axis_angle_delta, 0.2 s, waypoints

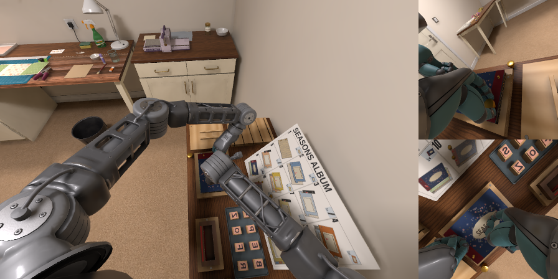R 421 274 73, 37 75 -55, -24 -49 -83, 0, tips 33 78 94, 29 110 122, 5 40 64, -10 37 58. L 514 308 30, 0 0 -100, 100 1 0, 16, tips 15 -32 124, 23 -63 125, 6 -63 125, -11 -43 55. Base. Head 48 55. Camera 209 54 686, 39 43 -82, 74 -67 0

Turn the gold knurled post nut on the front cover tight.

right position: 0.0 0.0 -0.4; rotation: 0.98 -0.02 -0.18 0.5; thumb: 0.0 0.0 0.0; index: 0.2 0.9 -0.4; middle: 0.0 0.0 0.0; ring: 0.0 0.0 0.0
left position: 0.0 0.0 -0.1; rotation: 0.75 -0.61 -0.27 0.1; gripper: 1.7; thumb: 0.0 0.2 0.0; index: 0.0 -0.2 0.0; middle: 0.0 -0.2 0.0; ring: 0.0 0.0 0.0
base: 0.0 0.0 0.0
